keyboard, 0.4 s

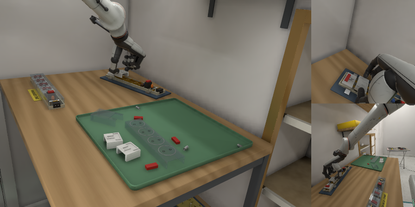R -123 324 1101, -19 97 14, 63 1 77, 21, tips 24 38 156, 24 96 157, 9 64 89, -15 62 80, -31 59 72. Camera 365, 3 38 92, 100 -8 0

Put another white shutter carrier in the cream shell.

> d2 f6 s2 x15
